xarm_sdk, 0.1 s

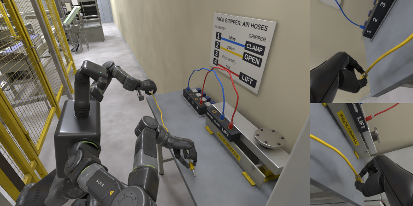R 477 -302 926, 18 -53 -83, 96 -7 25, 3, tips 17 35 123, 16 60 124, 6 45 62, -10 43 56, -22 42 51. L 479 312 919, 18 53 -83, -97 -7 -25, 1, tips 15 -35 124, 17 -59 126, 7 -44 67, -10 -40 59, -21 -40 53. Base. Camera 265 -716 1498, 19 83 -53, 96 -26 -7
right.set_servo_cartesian([477.4, -301.7, 925.6, 163.0, 29.6, 77.0])
right.set_gripper_position(23)
right.move_thumb(17.1, 34.8, 123.3)
right.move_index(15.7, 59.9, 124.2)
right.move_middle(6.5, 45.0, 61.6)
right.move_ring(-10.0, 43.1, 55.5)
right.move_little(-22.0, 42.4, 50.5)
left.set_servo_cartesian([479.1, 311.8, 918.6, -163.2, 29.7, -77.1])
left.set_gripper_position(11)
left.move_thumb(14.7, -35.2, 124.1)
left.move_index(16.6, -59.3, 126.0)
left.move_middle(6.6, -43.7, 66.5)
left.move_ring(-9.6, -40.2, 58.5)
left.move_little(-21.3, -39.9, 53.0)
base.move(0.0, 0.0, 0.0)

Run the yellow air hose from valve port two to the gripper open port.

right.set_servo_cartesian([483.6, -295.5, 944.1, 156.5, 21.9, 71.7])
right.set_gripper_position(1)
right.move_thumb(17.4, 46.1, 120.2)
right.move_index(17.8, 49.1, 121.3)
right.move_middle(6.5, 45.0, 62.8)
right.move_ring(-10.3, 42.6, 55.8)
right.move_little(-21.5, 41.9, 50.8)
left.set_servo_cartesian([485.9, 308.9, 930.0, -156.1, 22.0, -71.6])
left.set_gripper_position(0)
left.move_thumb(16.9, -49.9, 119.1)
left.move_index(18.6, -43.1, 119.9)
left.move_middle(6.6, -43.7, 64.4)
left.move_ring(-9.7, -40.8, 57.3)
left.move_little(-21.1, -40.4, 51.9)
base.move(0.1, 0.2, 0.0)
